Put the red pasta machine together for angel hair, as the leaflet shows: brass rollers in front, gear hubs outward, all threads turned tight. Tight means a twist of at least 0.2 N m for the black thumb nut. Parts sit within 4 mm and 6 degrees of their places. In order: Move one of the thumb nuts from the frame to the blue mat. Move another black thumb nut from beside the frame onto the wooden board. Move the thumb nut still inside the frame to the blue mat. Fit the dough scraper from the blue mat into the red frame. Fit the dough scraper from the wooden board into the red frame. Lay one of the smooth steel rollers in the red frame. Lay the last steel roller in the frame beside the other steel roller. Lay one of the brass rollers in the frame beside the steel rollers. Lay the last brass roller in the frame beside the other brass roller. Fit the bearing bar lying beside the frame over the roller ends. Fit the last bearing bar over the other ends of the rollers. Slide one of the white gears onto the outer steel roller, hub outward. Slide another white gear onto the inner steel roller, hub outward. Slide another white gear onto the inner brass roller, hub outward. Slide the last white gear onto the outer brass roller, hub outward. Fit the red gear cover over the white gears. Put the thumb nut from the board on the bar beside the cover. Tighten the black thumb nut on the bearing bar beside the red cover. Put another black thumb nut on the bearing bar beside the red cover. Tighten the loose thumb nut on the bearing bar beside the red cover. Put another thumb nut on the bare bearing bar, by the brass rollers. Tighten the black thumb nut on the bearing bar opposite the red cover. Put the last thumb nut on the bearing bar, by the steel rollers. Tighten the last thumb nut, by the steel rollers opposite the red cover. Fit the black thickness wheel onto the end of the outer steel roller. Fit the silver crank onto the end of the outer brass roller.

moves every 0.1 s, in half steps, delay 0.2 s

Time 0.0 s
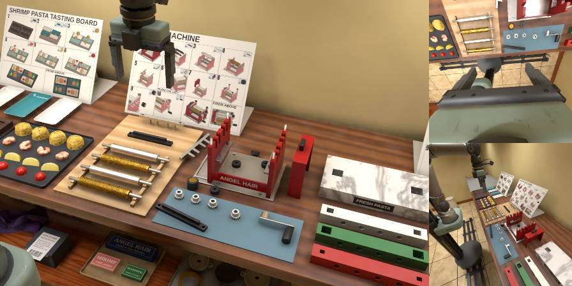C536 R461607451500600500594500465110e390549395

hold
B500497500
B500487500
B500475500
B500463500
B501453500
B501445500
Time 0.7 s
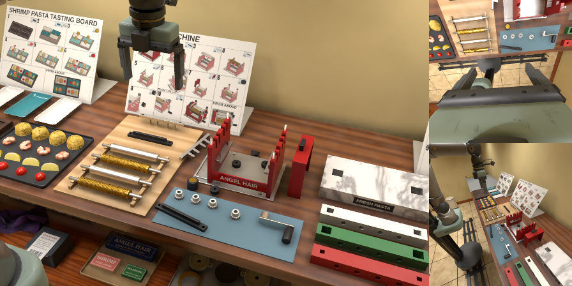C536 R468607449500600500594500465110e395549393

B500440499
B500438499
B500438500
B501441500
B501446500
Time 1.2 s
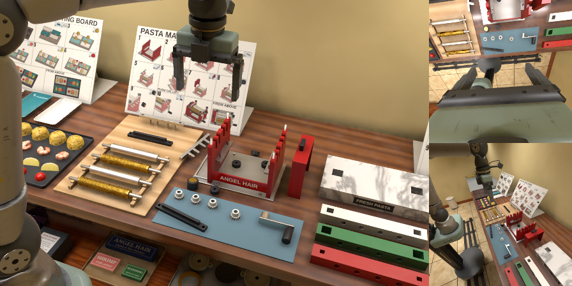C536 R498607437500600500594500465110e424549383

B500453500
B500462500
B500473500
B500486500
hold
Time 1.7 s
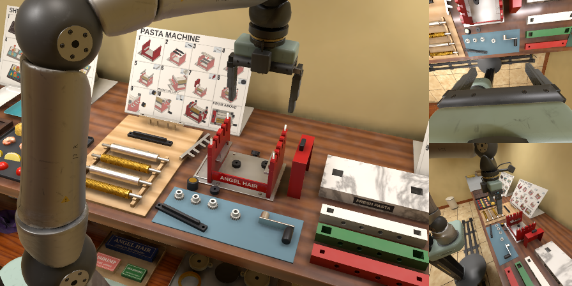C536 R523607428500600500594500465110e450549373

hold
hold
hold
hold
hold
R500492500e500492500
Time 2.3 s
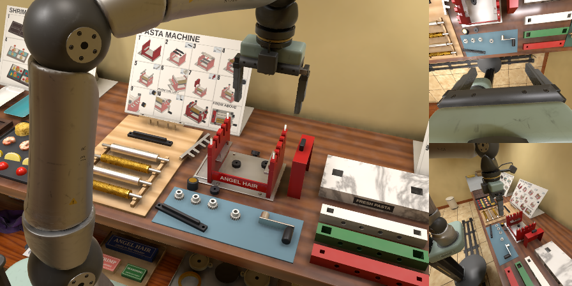C536 R525607428500600500594500465110e453549372

R500476500e500476500
R500460500e500462500
R500452500e500458500
R500452500e500458500
R500456500e500460500
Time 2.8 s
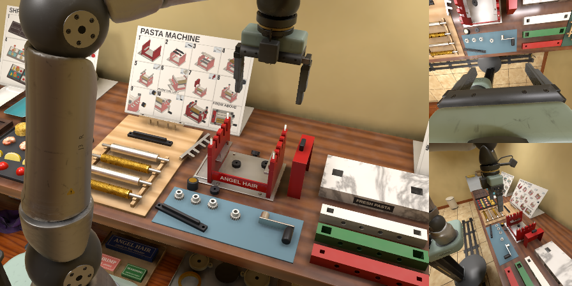C536 R525600428500600500594500465110e454545372

R500462500e500460500
R500474500e500462500
hold
hold
hold
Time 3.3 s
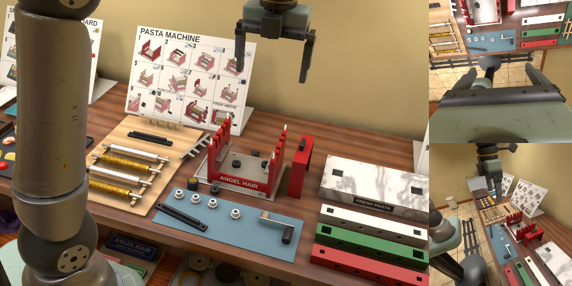C536 R525590428500600500594500465110e454533372

hold
hold
R498520520499510501494
R495544540497520503483
R493566560496528504500
R492578570496536504489
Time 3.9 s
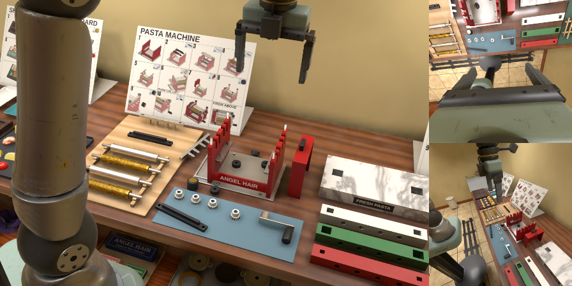C536 R525592429500600500592500462110e454533373

R491584577496538504500
R492584578497538506489
R491584577497538506500
R491584577496538504489
R492584578496538504500
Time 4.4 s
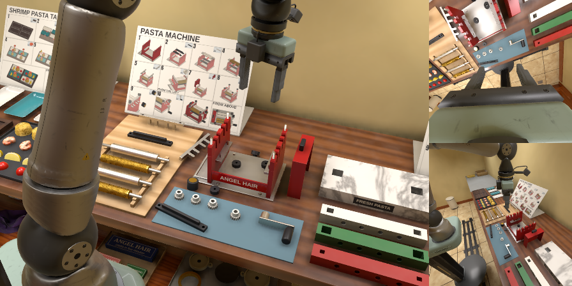C536 R522613448494600496575502434071e464538386

R492584578499538504489
R491584577499538504500
R491582577496538504490
R491582577496538504500
R492580572499536504495
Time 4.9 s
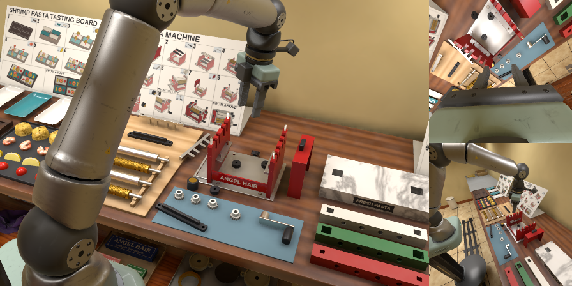C536 R520637470488599496546502411049e473550405

R493562557499528504500
R495544540499520501500
R499522521500510500500
R500506506
hold
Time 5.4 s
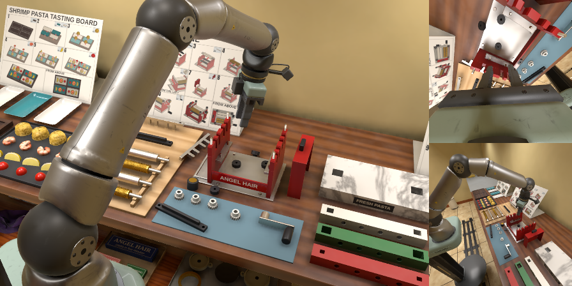C536 R517655487483598496518500402034e478564421

hold
hold
hold
R500534500
R500572500
R499602501500502500500
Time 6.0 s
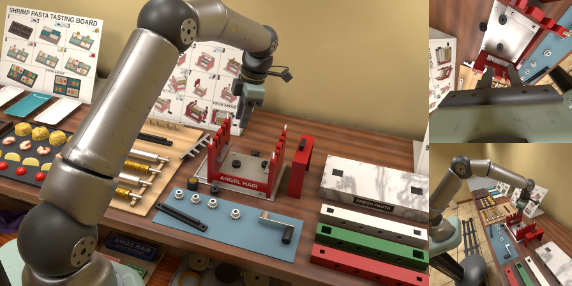C536 R517656488483599497517500401034e478565421

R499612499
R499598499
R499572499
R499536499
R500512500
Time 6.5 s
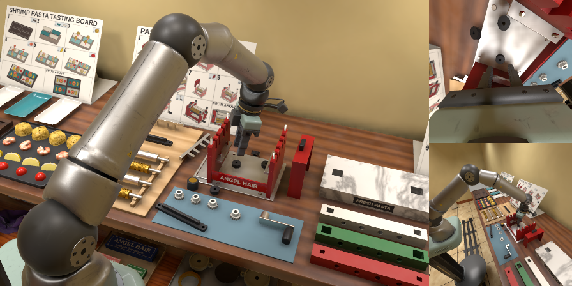C536 R517682488483598497516500401034e482575428

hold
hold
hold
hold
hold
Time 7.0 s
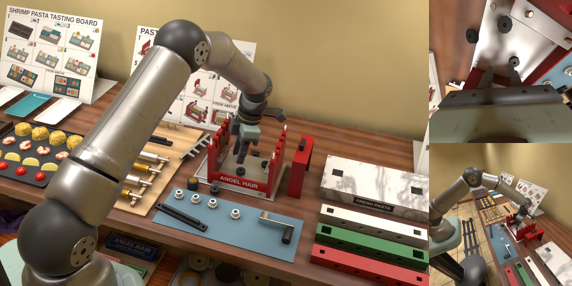C536 R517687488483599497516500401034e483578429

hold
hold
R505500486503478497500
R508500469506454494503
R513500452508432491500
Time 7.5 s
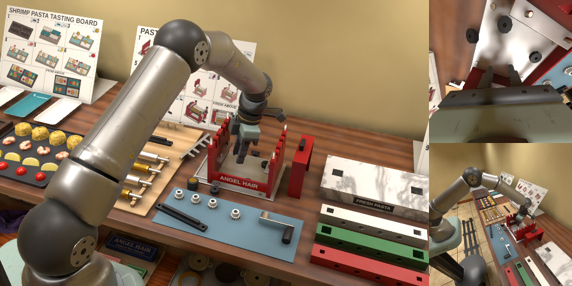C536 R517686488483599497516500401034e483577429

R517502442510416490500
R517502439510412487500
R516500443508414488503
R512500456507432490500
R511500469506454494500
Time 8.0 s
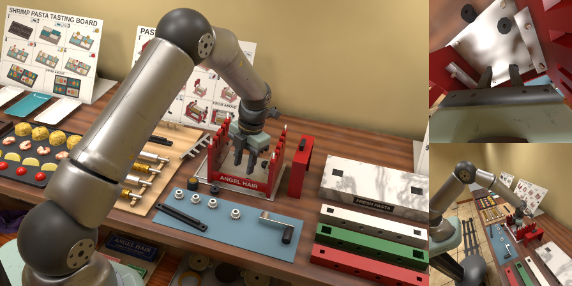C536 R521687474494600498573503432037e485569420

R504500484503476497500
hold
hold
hold
R501514499497500500500
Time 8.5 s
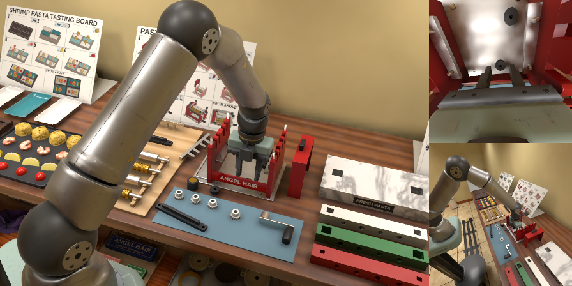C536 R523687467500600501594500465040e487564414

R500530500
R499534501
R500526500
R500516500
hold
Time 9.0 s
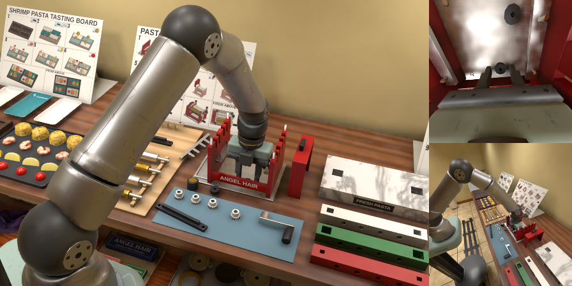C536 R523692467500600499594500465040e488567416

hold
R500500500500500500460
R500500500
hold
hold
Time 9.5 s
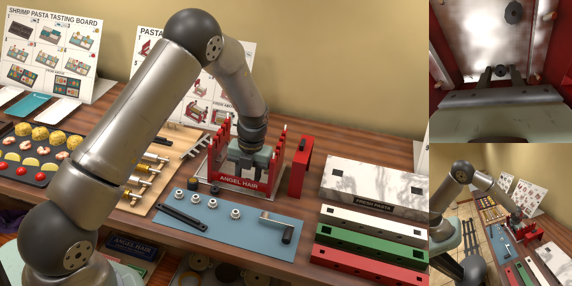C536 R523694467500600499594500465028e489569417

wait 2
R500480503
R500460508
R499462524
R498476540
R497478547
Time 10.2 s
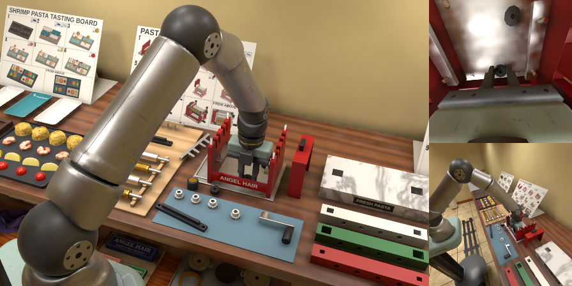C536 R523689468500600500594500465026e488566415

R497468541
R498446526
R500424508
R500414500
R500420494
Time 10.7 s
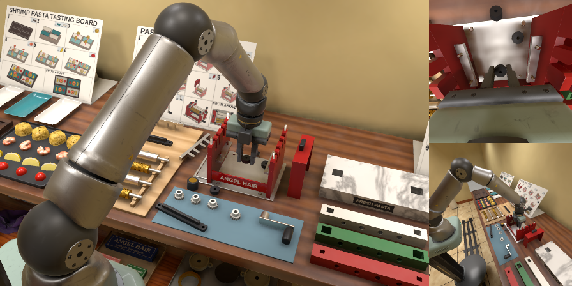C536 R522680478500600499594500465026e485566417

R498446473
R494478448
R494516422
R490546405
R489560396
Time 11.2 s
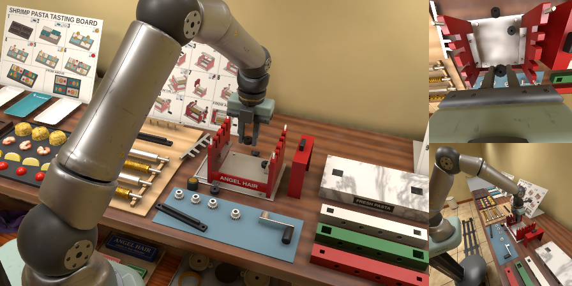C536 R522663472500600500594500465026e480556409

R489560396e513486463
R489560396
R490558397
R489552407
R491548420
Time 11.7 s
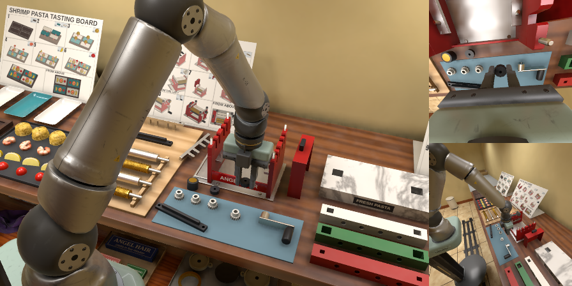C536 R519678444500600500594500465026e482551399

R494540445
R496534472
R500530489
R498526496
R500514500
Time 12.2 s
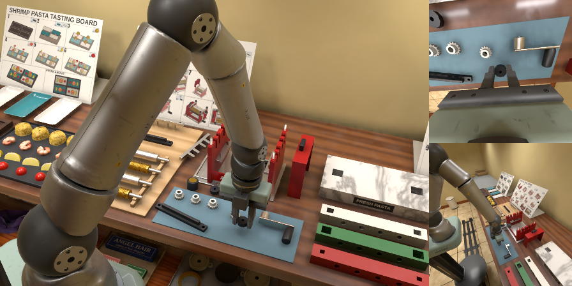C536 R517690426500600500594500465026e487552396

R500506500
hold
hold
R500498500500500500513
hold
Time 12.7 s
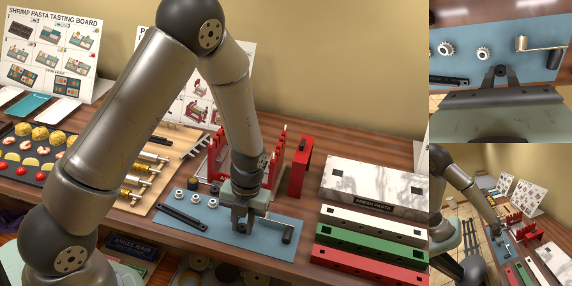C536 R517694426500600499594500465026e489555397

hold
hold
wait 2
R500474506
R498448517
R496446551
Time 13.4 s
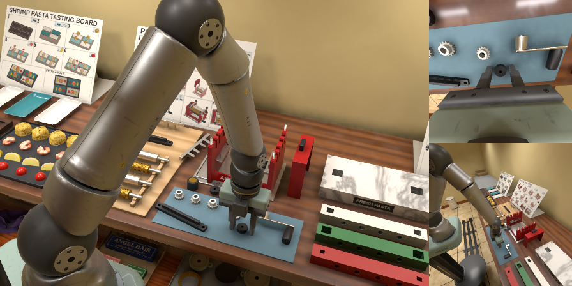C536 R517694426500600499594500465039e489554397

R492458589500502500500
R490466609
R492470611
R499478612500502500500
R504486614500502500503
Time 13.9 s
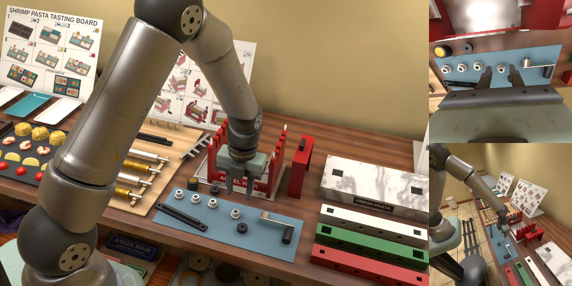C536 R515681446500600499593500464039e481551400

R514496613
R525506610501502499500
R538518605
R545526601
R549530596501502501500
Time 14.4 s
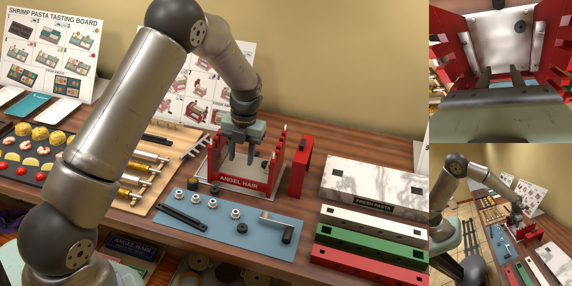C536 R519679477500600499593500462042e482562415

R548530592
R539524575501502499500
R528518552
R516508526
R506504508
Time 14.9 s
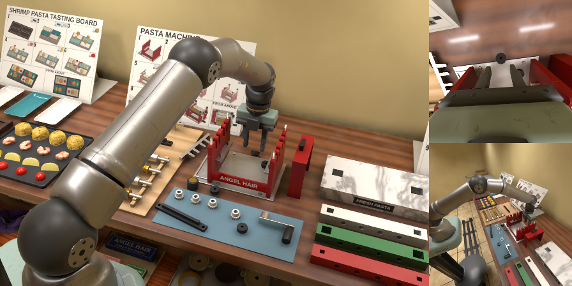C536 R530686501500600499592500461042e489586431

hold
hold
R501512499508498497500
R500524497514496494500
R501528499
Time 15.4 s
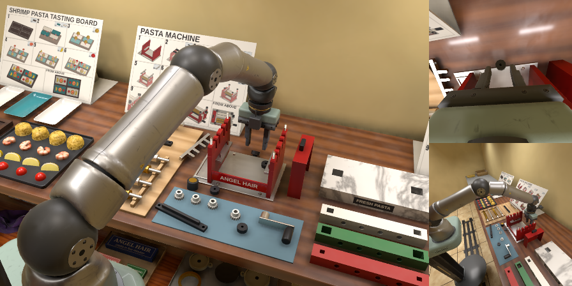C536 R532687503500600500592500461042e489591433

R501528501
R501520501
hold
hold
R500500500501500501460
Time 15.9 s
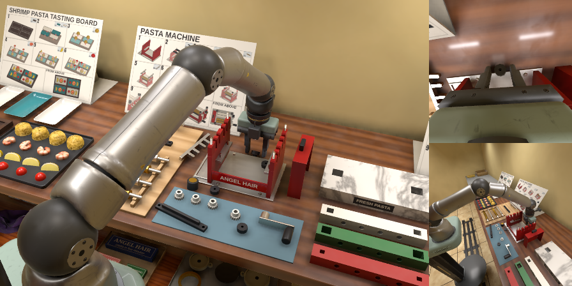C536 R532694503502600506593500462042e490591432

R500500500501500501460
R500500500500500500473
hold
hold
hold
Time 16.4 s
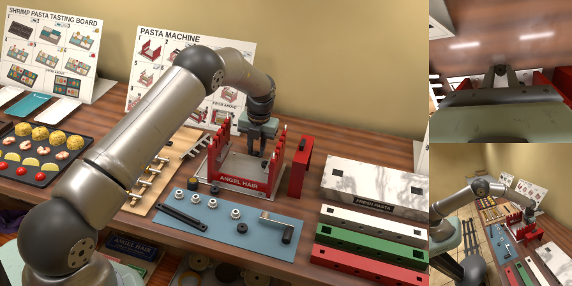C536 R532694503502600506593500462026e490591432

R498478496
R496460490
R491464475
R485480461
R480486454
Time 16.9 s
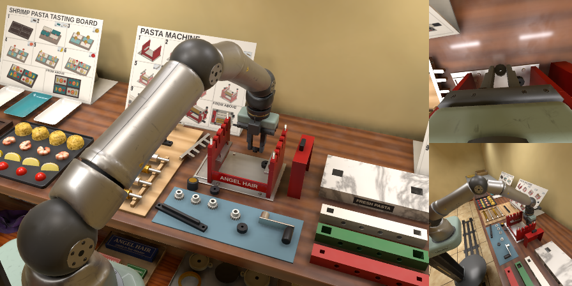C536 R531688501502600506593500462026e490587430

R480484454
R485472461
R488452469
R494432483
R497418494
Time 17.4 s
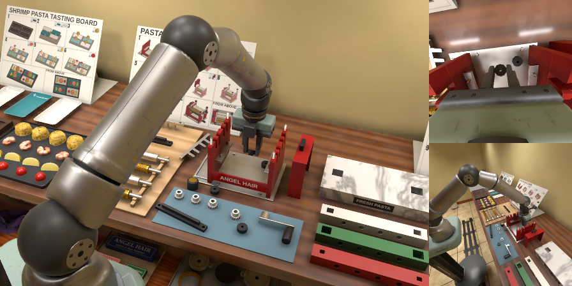C536 R527682490502600506593500463026e487574423

R500414500
R493414504503500500500
R462428525514500494500
R430442547528500488500
R410458560535500484500
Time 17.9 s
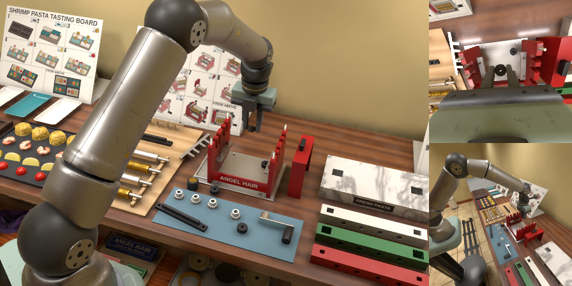C536 R525660489503600509593501462026e482562416

R403474565538500483500
R405508565538500486500
R414544559535500486500
R425574550531500488500
R435590543527500489500
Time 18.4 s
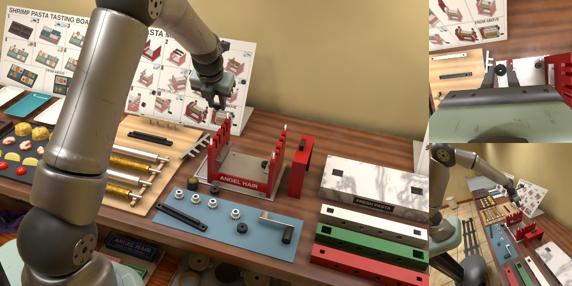C536 R500655506516590541593500462026e465551411

R440598540524500489500
R442598538524500489500
R450584532521500490500
R461570524517500491500
R478550515510500496500
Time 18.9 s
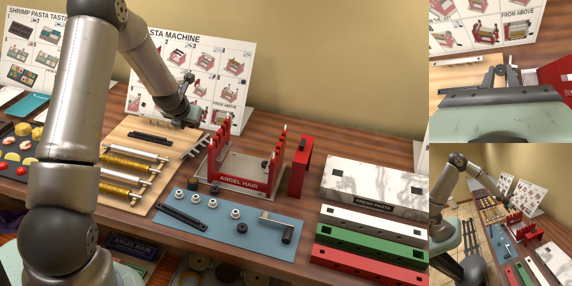C536 R482679517524576561593501463026e447561429

R492532506504500498500
R499524501
R500522500
R500514500
hold
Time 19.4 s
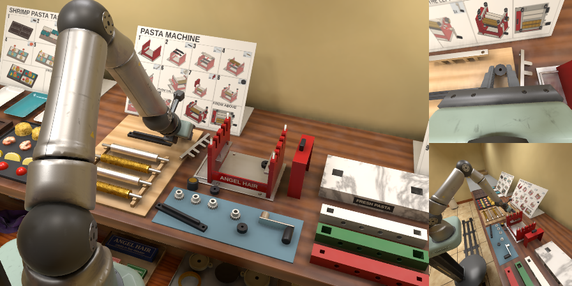C536 R477690520526571566593500463026e438572438

hold
hold
R500500500500500500514
hold
hold
hold
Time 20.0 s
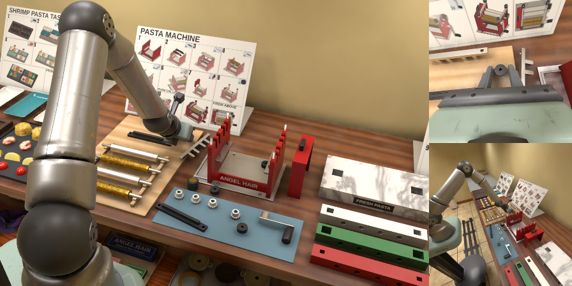C536 R477691520526571566593500463040e438573439

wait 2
R500480486499498499500
R502458477493496496497
R531446499481486491500
R566448527468478484500
R592448537461472480500
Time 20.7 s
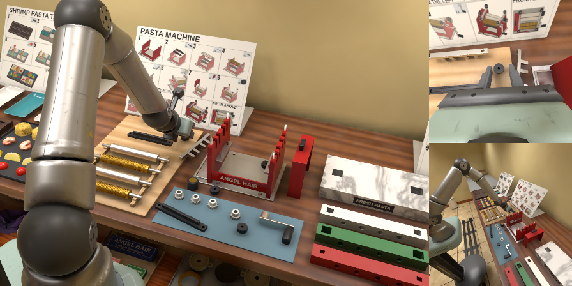C536 R478685517526573564594496466037e438569436

R593450533457466478500
R604458519451458481500
R609470499446452484497
R613482477440446487500
R609494460438442490500
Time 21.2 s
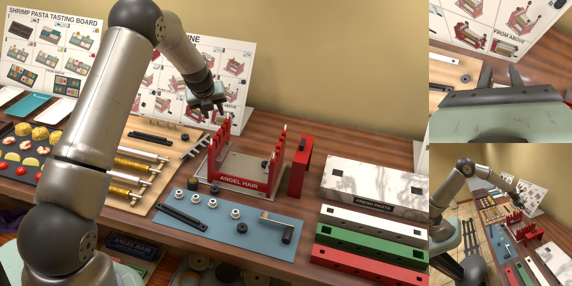C536 R504672525524589539596472505037e464568431

R609502449436440492500
R605508442436440492500
R586522427442446494500
R563538413452456496500
R527550407470472494500
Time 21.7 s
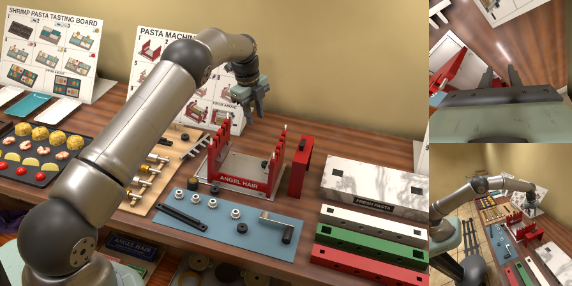C536 R533672512523597495572486568034e485589434

R495558412486486498500
R481548430
R486536451499500499500
R491518475
hold
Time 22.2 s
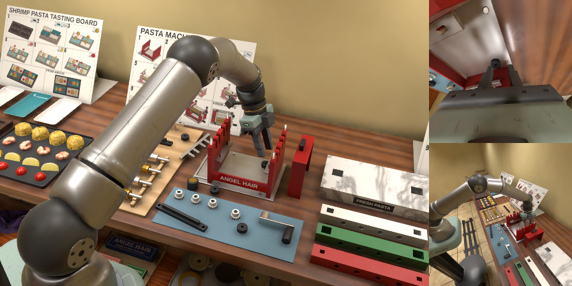C536 R537685490528594481558500582034e488586431

hold
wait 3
R499502501
hold
hold
hold
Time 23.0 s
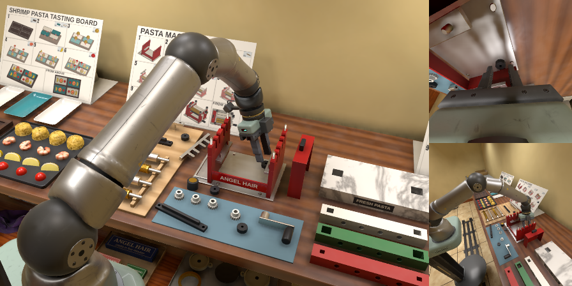C536 R536686488528594480558500581034e488584430

R506512497
R508526494
R510532493
R508526494
R506514497
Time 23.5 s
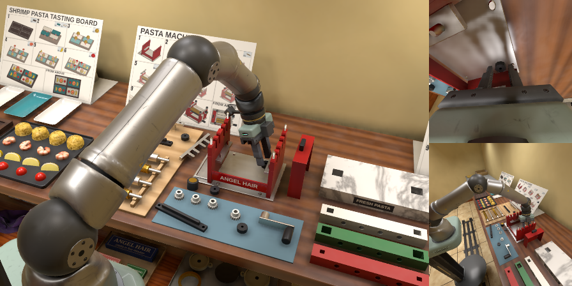C536 R537690488528594480558500581034e488585430

hold
hold
R500500500500500500466
hold
hold
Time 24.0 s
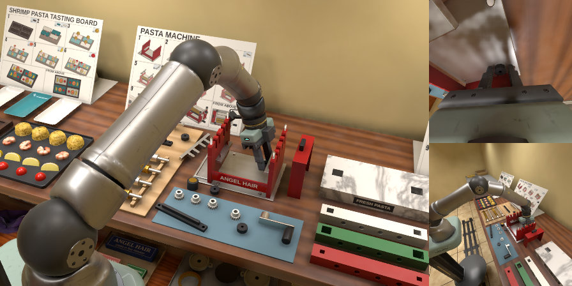C536 R538693487528594480558500581028e489587431

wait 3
R497478500
R493458504
R479452508
R469456512
R478440509
